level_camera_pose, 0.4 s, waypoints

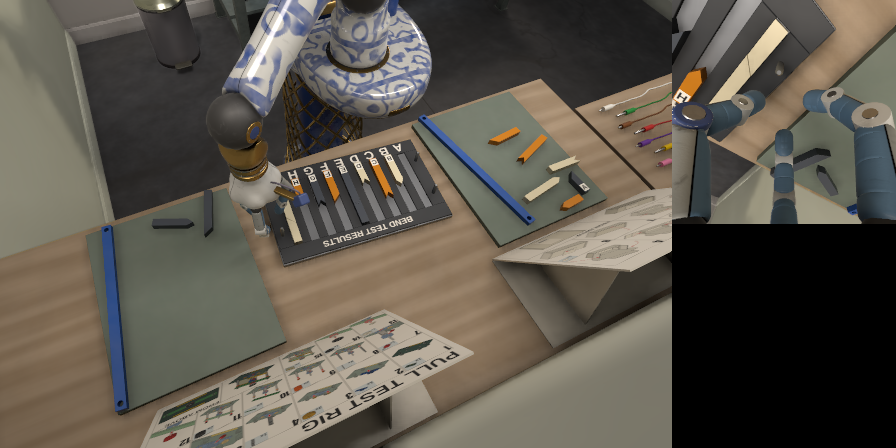R -115 671 404, 5 100 1, -84 5 -55, 38, tips 0 -27 146, 24 13 147, -23 13 147. Base. Camera 751, 2 87 50, 100 -3 0
R471668351505600501416505445038t500500500i500500500m500500500 B500500500

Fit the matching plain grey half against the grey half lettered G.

R442668352502600504462504408038t500499500
